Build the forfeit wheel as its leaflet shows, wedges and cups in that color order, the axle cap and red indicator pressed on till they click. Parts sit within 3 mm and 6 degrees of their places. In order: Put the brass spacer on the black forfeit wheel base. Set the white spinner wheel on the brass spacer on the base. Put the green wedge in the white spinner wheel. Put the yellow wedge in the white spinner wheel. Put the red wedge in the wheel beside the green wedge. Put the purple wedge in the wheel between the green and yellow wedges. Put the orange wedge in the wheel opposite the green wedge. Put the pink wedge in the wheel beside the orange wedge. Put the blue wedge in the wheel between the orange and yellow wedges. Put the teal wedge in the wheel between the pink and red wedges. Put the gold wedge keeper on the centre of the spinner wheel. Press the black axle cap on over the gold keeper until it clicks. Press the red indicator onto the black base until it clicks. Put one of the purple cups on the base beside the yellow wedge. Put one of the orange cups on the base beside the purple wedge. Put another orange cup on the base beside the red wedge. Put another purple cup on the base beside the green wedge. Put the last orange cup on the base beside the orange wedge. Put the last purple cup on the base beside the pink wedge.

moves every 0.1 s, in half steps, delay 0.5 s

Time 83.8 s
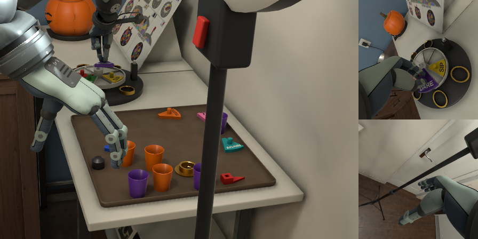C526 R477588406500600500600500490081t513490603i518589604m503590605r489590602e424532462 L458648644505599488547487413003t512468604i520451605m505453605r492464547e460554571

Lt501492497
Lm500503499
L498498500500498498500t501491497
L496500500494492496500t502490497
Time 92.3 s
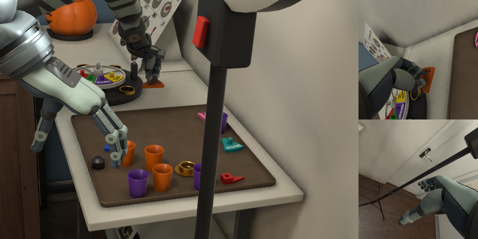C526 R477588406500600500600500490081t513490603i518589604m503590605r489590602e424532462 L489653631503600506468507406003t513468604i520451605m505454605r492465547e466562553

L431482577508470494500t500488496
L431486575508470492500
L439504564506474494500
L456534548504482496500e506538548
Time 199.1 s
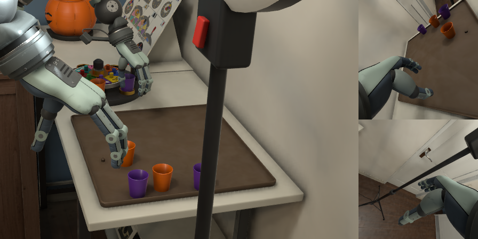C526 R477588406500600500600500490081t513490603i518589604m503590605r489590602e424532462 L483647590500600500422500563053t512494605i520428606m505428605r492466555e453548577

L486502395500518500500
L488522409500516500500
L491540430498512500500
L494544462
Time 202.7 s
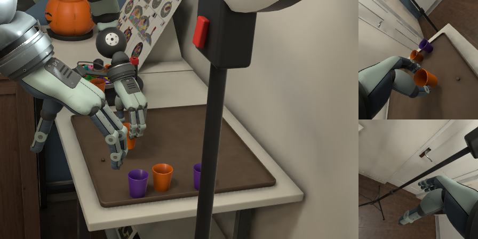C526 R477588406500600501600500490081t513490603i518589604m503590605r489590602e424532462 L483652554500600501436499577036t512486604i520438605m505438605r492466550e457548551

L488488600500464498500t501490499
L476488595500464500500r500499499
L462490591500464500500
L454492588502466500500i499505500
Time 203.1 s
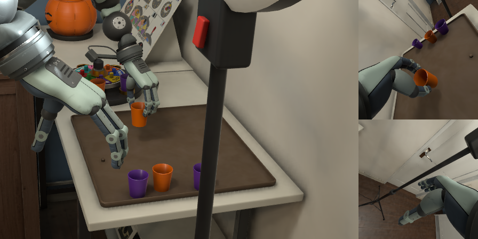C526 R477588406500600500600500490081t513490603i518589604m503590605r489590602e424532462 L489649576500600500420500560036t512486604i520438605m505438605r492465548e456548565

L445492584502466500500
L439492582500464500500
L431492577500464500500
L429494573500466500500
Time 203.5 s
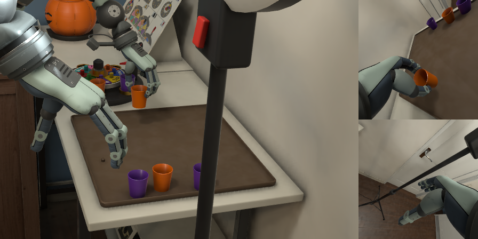C526 R477588406500600500600500490081t513490603i518589604m503590605r489590602e424532462 L485647596500600500407501538036t513486604i520438605m505438605r492464547e452547577

L427494571500466500500e472502541
L425492571500466500500
L425492571502466500500
L425494571502466500500
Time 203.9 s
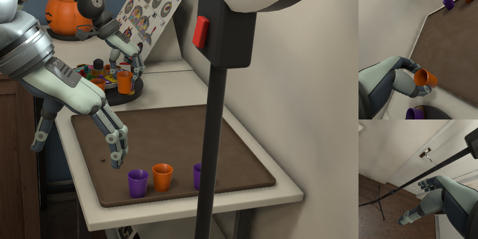C526 R477588406500600500600500490081t513490603i518589604m503590605r489590602e424532462 L470645616501600500400501509036t513486605i520438606m505438605r492464547e446545587

L425494571500466500500
L427492571500468500500
L427492571500466500500
L425494571500466500500e483520533
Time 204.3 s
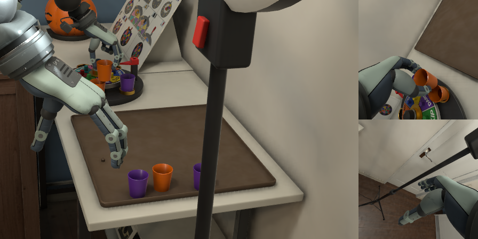C526 R477588406500600500600500490081t513490603i518589604m503590605r489590602e424532462 L457644630501600500401501487036t513486605i520438606m505438605r492464547e439545596

L425504569500466500500e490532540
L431518565502470502500e484536541
L448542548502478500500e478538543
L467560529500486500500e490550544
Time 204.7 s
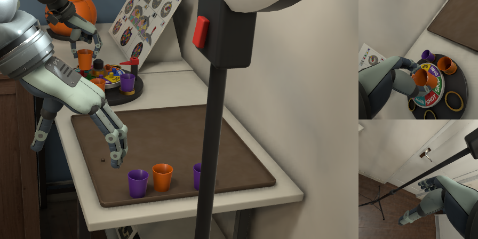C526 R477588406500600500600500490081t513490603i518589604m503590605r489590602e424532462 L442643646501600500407501463036t513486605i520438606m505438605r492464547e431547604

L484554511500492500500e505548534
L494538504e507532520
L498518498
hold
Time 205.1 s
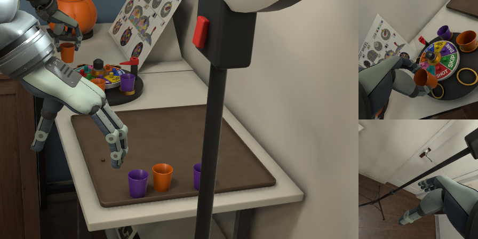C526 R477588406500600500600500490081t513490603i518589604m503590605r489590602e424532461 L428647659501600500417501444036t513486605i520438606m505438605r492464547e427554613

hold
hold
L500502500
L502508500
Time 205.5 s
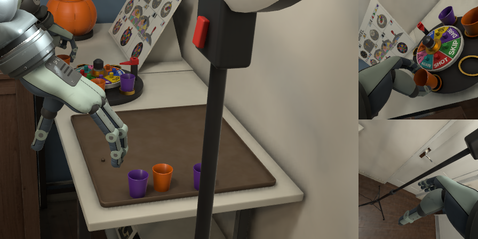C526 R477588406500600500600500491081t513490603i518589604m503590605r489590602e425532461 L426657661501600500419501441036t513486605i520438606m505438605r492464547e427561618

L500512498
L498512498
L496512498
L496510498
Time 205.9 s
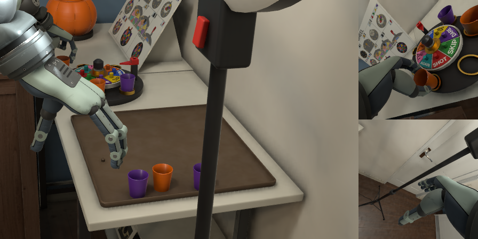C526 R477588406500600500600500490081t513490603i518589604m503590605r489590602e424532461 L426657661501600500419501441036t513486605i520438606m505438605r492464547e427561618

L498506498
hold
hold
Lt500495499i500503499m500502499
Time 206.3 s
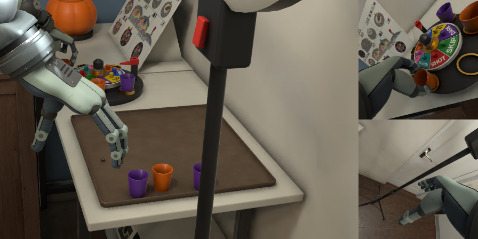C526 R477588406500600500600500490081t513490603i518589604m503590605r489590602e424532461 L427660661501600500419501441036t513486605i520438606m505438605r492464547e427563619

Lt501500500i501500500m500501500
Lt500501500i500499500m500499500
hold
Lt500501500i499498500m500498500
Lt500501500
Lt500505500i500495500m500495500
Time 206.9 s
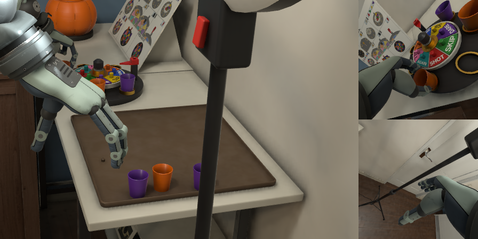C526 R477588406500600500600500490081t513490603i518589604m503590605r489590602e425532461 L427661661501600500419501441038t513488604i521437606m505438605r492464547e427564620

L498498500t500505500i500493500m500493500r500501504
Lt500503500
Li500497500r500501504
L498498498r500501504
Lr500501504
L498490498r500501504
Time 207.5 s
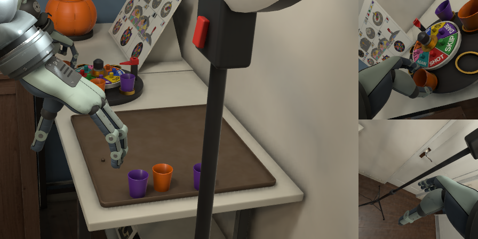C526 R477588406500600500600500490081t513490603i518589604m503590605r489590602e424532461 L427661661501600500419501441046t513491605i520433606m505433605r492464547e427564620

L498478498
L506456494
L521434485500502500500
L523440481e518456459
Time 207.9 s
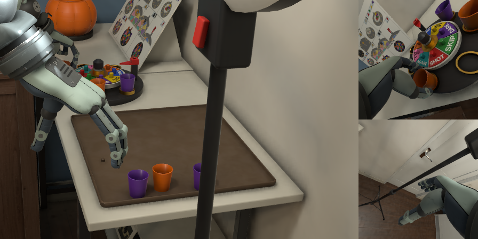C526 R477588406500600500600500490081t513490603i518589604m503590605r489590602e424532461 L427661661501600500419501441050t513492604i520430606m505430605r492465553e427564620

L512468488e491464476
Le468470491
L496500500e462474496
Le462476496
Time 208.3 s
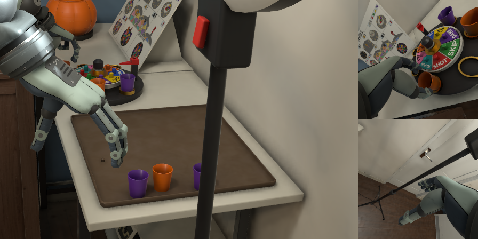C526 R477588406500600500600500490081t513490603i518589604m503590605r489590602e425532461 L429651659501600500418501442050t513492604i520430606m505430605r492466555e430558615

L515496487500502500500t500501500i500498500m500498500
L548488462502504500500e543488470
L574486443502506500500e572490451
L587492435500508500500e566488445
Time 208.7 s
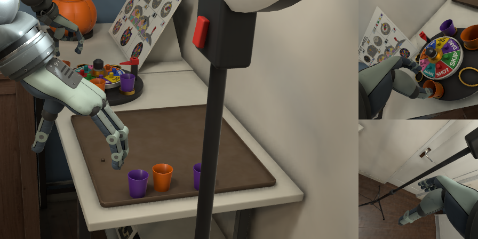C526 R477588406500600500600500490081t513490603i518589604m503590605r489590602e424532462 L430649659501600500418501442050t513492604i520430606m505430605r492466555e425551612

L587496435500508500500
L583498437500508500500
L583498437500508500500
L585498437500508498500
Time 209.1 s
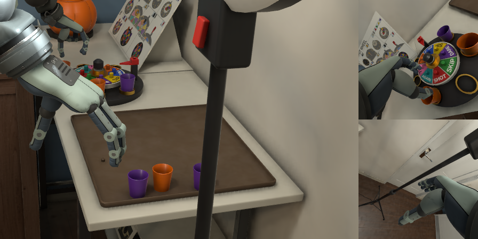C526 R477588406500600500600500490081t513490603i518589604m503590605r489590602e425532461 L442647650501600500417501445053t513493604i520428606m505428605r492466555e430548606

L585498433500508498500e539492435
L583498431500506500500e535494431
L579498429500506500500e537498423
L575498425500508500500e537504419
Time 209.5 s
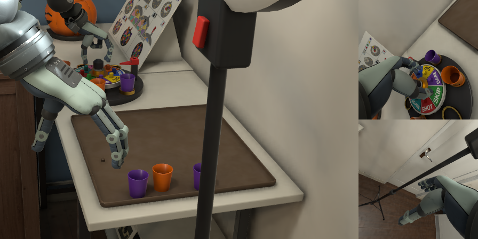C526 R477588406500600500600500490081t513490603i518589604m503590605r489590602e424532462 L458647639501600500414501449053t513493604i520428606m505428605r492466555e442546593

L571496421500508500500e531508415
L567498417500508500500e526510411
L563498414500508498500e520512411
L560498410500508498500e512512410
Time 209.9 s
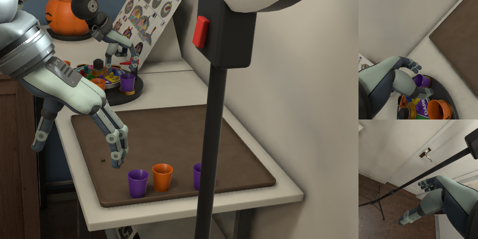C526 R477588406500600500600500490081t513490603i518589604m503590605r489590602e424532462 L476647624501600500411501454053t513493604i520428606m505428605r492466555e450545578

L556498408500510500500e506514410
L552498406500510500500e495510418
L548498404498508500500e485500433
L542498402498508500500e476488455
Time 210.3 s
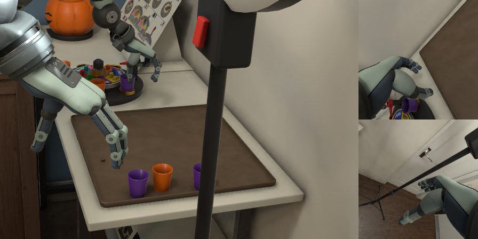C526 R477588406500600500600500490081t513490603i518589604m503590605r489590602e424532462 L491647607501600500409501459053t513493604i520428606m505428605r492466555e455546560

L538498399500508500500e473484471
L536498399500508498500e477484483
L536498399500508498500e482488491
L538498399500508500500e490492500
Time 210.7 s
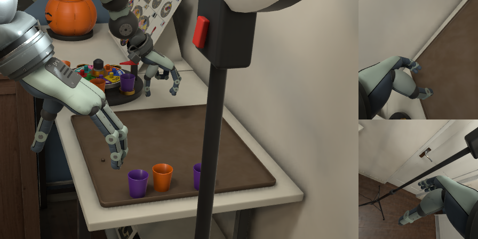C526 R477588406500600500600500490081t513490603i518589604m503590605r489590602e424532462 L503647584500600500406500466053t513493604i520428606m505428605r492466555e454548543

L538498397500508500500e500496506
L536498399500508500500e508502508
L534500399500508500500e516510511
L534500399500508500500e522518507
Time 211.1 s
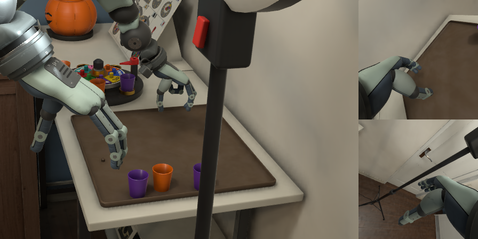C526 R477588406500600500600500490081t513490603i518589604m503590605r489590602e424532462 L511647562501600500404501471053t513493604i520428606m505428605r492466555e449544538

L534508405500508500500e524528489
L529530421500508500500e535542481
L518544445e538546490
L509542474
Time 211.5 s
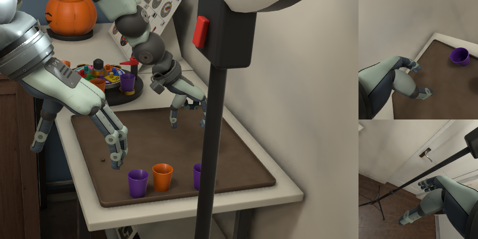C526 R477588406500600501600500490081t513490603i518589604m503590605r489590602e424532462 L518647543501600500403501476053t513493604i520428606m505428605r492466555e449544539

L502530496
hold
hold
hold
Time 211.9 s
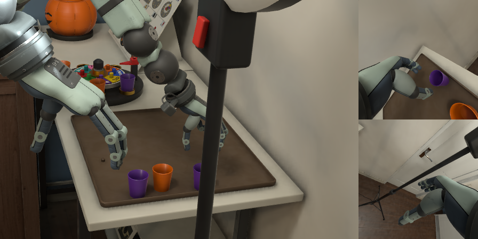C526 R477588406500600501600500490081t513490603i518589604m503590605r489590602e424531462 L524652526500600501402500481053t513493604i520428606m505428605r492466555e456551537

L498500500
L498504500
L498510502
L498518502498502498500e516516513
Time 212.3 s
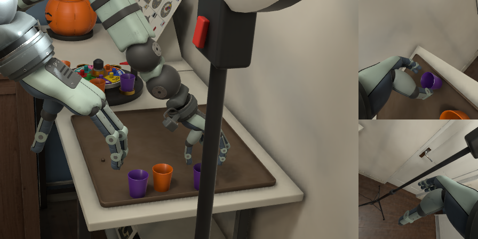C526 R477588406500600501600500490081t513490603i518589604m503590605r489590602e424531462 L525656525500600500402500481053t513493604i520428606m505428605r492466555e458554537

L498522502e521520519
L498524504t500497500i500502500m500503500e520522513
L498522504t500495500i500504500m500505500
L498516502
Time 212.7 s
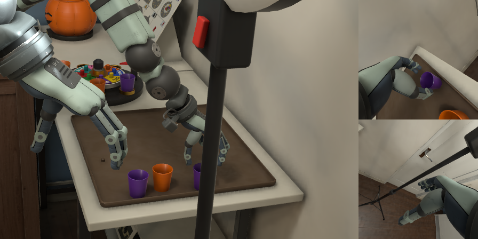C526 R477588406500600501600500490081t513490603i518589604m503590605r489590602e424532462 L525658525501600500402501481053t513493604i520428606m505428605r492466555e458555536

Lt500495500i500504500m500505500
Lt500496500i500504500m500505500
Lt500496500i500505500m500505500
Lt500496500i500505500m500505500
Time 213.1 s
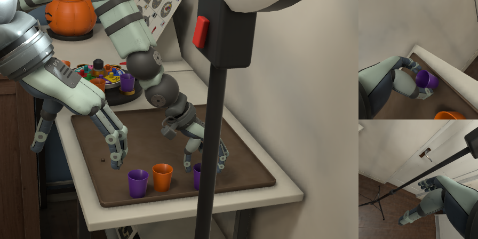C526 R477588406500600501600500490081t513490603i518589604m503590605r489590602e424532462 L525662525501600499402501482049t513491605i520429606m505430605r492466555e461558539

Lt500501500i500506500m500499500
Li500506500m500499500
Lt500498500i500501500m500501500
Lt500491499i500502499m500504499r500500499
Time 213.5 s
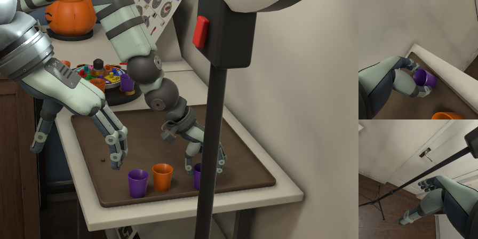C526 R477588406500600501600500490081t513490603i518589604m503590605r489590602e424532462 L525663525501600499402501482039t513487605i520434606m505435605r492466555e462559539

Lt501489499m500505499r500500497
Lt501494499m500502499
Lm500503499
Lt500494499i499504499r500500498
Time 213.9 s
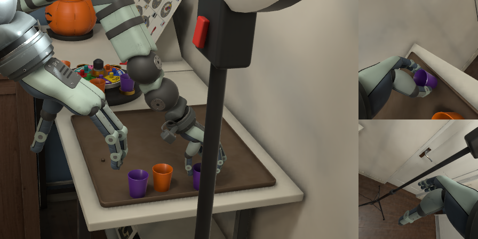C526 R477588406500600501600500490081t513490603i518589604m503590605r489590602e424532462 L525663525501600500402501482039t513488605i520439606m505435605r492466555e462559539

Lt500493499r500500498
L498498504t500492499m500504500r500500498
Lr500500498
Lr500499498
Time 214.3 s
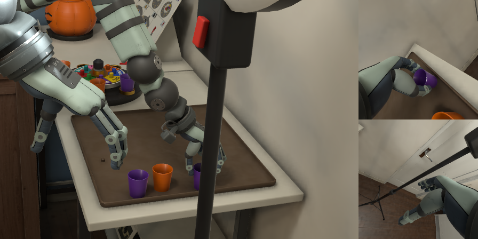C526 R477588406500600501600500490081t513490603i518589604m503590605r489590602e424532462 L525663525501600499402501482036t513486604i520437605m506437605r492466552e462559539

hold
Lt501491499r500499498
L498488500m500504499
L498472502i500504500
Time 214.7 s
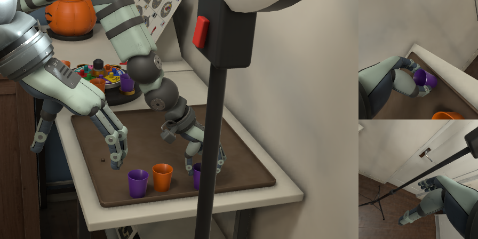C526 R477588406500600501600500490081t513490603i518589604m503590605r489590602e424532462 L525663525501600499402501482036t513486604i520438605m506437605r492466550e462559539

L491452518r500499499
L485440535t500491499
L473452563m500505499
L465474587i499505499
L460488600
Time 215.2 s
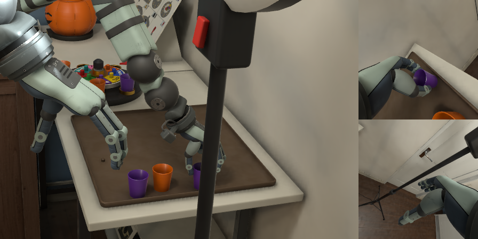C526 R477588406500600501600500490081t513490603i518589604m503590605r489590602e424532462 L525661526501600500402501482036t513486604i520438605m506437605r492465548e461557539

L460492600t500490498
L460494598
L460494598
L460494598m499505498
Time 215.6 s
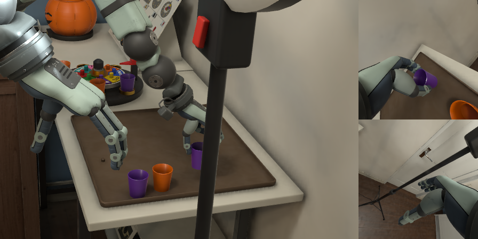C526 R477588406500600501600500490081t513490603i518589604m503590605r489590602e424532462 L521652535501600500402501482036t513486604i520438605m506437605r492464547e455548549

L460494598
L460494600
L460494598
L458494596
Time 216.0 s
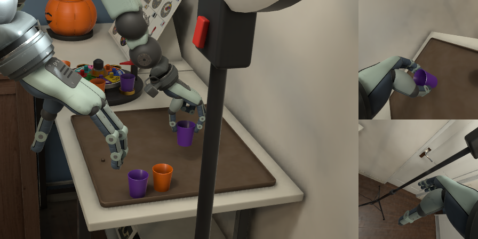C526 R477588406500600501600500490081t513490603i518589604m503590605r489590602e424532462 L513650556501600500402501482035t513486604i520438605m506437605r492464547e451543564

L454492594
L448492592
L444494588500500502500e454496540
L439492586e472490509
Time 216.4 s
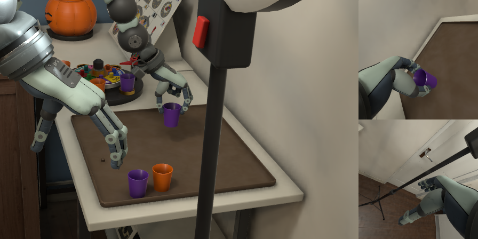C526 R477588406500600501600500490081t513490603i518589604m503590605r489590602e424532462 L505649578501600500402501482035t513486604i520438605m505437605r492464547e444541582

L435490581e484488493
L429490575e492492492
L423490571e498496494
L415490565e504500496
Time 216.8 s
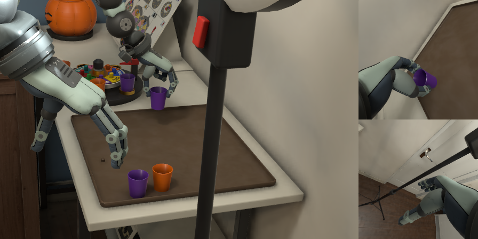C526 R477588406500600500600500490081t513490603i518589604m503590605r489590602e424532462 L494648600501600499402501482035t513486604i520438605m505437605r492464547e432541595

L410490556e508504500
L406490548e512510506
L404490542500498500500e513516515
L402490540e515522523
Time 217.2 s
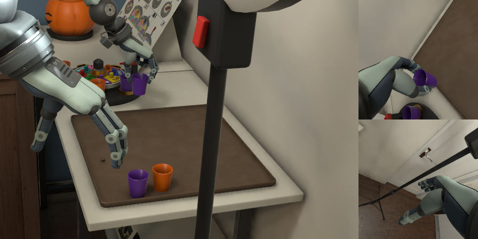C526 R477588406500600500600500490081t513490603i518589604m503590605r489590602e424532462 L481646615501600499402500482035t513486604i520438605m505437605r492464547e429538594

L400492538e511528532
L402498538e488528546
L406510536e464526555
L427536527
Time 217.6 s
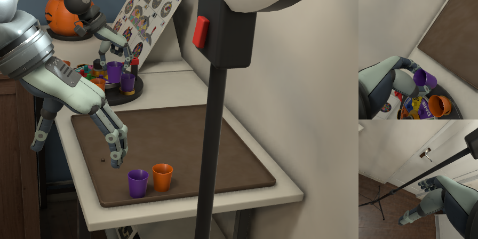C526 R477588406500600500600500490081t513490603i518589604m503590605r489590602e424532462 L463644627501600499402500482035t513486604i520438605m505437605r492464547e431540595

L449560516
L476558507502500500500e492548548
L492542500e513542529
L498520498e514526513
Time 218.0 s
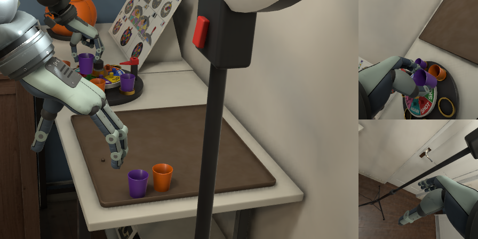C526 R477588406500600500600500490081t513490603i518589604m503590605r489590602e424532462 L442644635500600499402500481035t513486604i520438605m505437605r492464547e429545604

Le506510504
hold
hold
hold
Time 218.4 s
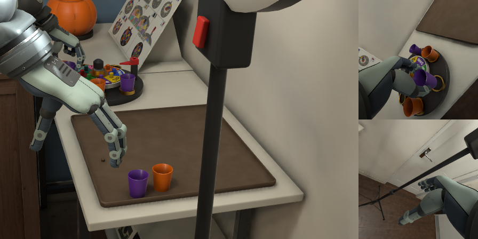C526 R477587407500600500600500490081t513490603i518589604m503590605r489590602e424532461 L434655639501600500402501481035t513486604i520438605m505437605r492464547e426555614

hold
hold
L500498496
hold
